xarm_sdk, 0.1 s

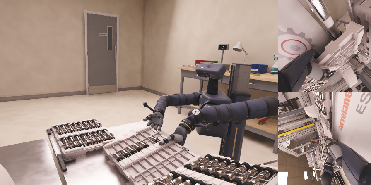R 356 432 849, -39 69 61, 35 73 -59, 30, tips 56 104 74, 26 141 100, 4 156 99, -18 145 97, -40 123 85. L 315 654 784, 75 66 4, 4 -10 99, 15, tips 16 -32 124, 22 -62 125, 4 -61 125, -12 -58 121, -28 -58 109. Camera 260 1369 1158, 21 -95 -21, -97 -22 4
right.set_servo_cartesian([356.2, 431.7, 848.7, -44.0, -31.8, 1.1])
right.set_gripper_position(263)
right.move_thumb(55.6, 103.6, 74.2)
right.move_index(26.2, 140.7, 100.5)
right.move_middle(4.1, 155.8, 98.5)
right.move_ring(-17.5, 144.7, 97.3)
right.move_little(-39.9, 122.7, 85.4)
left.set_servo_cartesian([315.1, 653.9, 783.7, 87.9, -6.1, 131.6])
left.set_gripper_position(132)
left.move_thumb(15.8, -31.7, 123.8)
left.move_index(21.7, -62.3, 125.4)
left.move_middle(3.8, -61.0, 125.2)
left.move_ring(-12.4, -58.4, 120.9)
left.move_little(-27.9, -57.7, 109.1)

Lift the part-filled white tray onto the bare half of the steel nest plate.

right.set_servo_cartesian([356.3, 431.8, 845.7, -43.9, -31.8, 1.5])
right.set_gripper_position(247)
right.move_thumb(55.4, 104.1, 74.4)
right.move_index(26.5, 143.3, 97.1)
right.move_middle(5.1, 151.3, 104.0)
right.move_ring(-17.4, 144.9, 97.1)
left.set_servo_cartesian([314.1, 654.0, 780.4, 87.9, -6.4, 131.7])
left.set_gripper_position(2)
left.move_thumb(12.8, -61.7, 110.8)
left.move_index(20.4, -42.8, 117.9)
left.move_middle(4.7, -51.5, 121.1)
left.move_ring(-11.6, -54.1, 119.1)
left.move_little(-27.9, -58.5, 109.1)
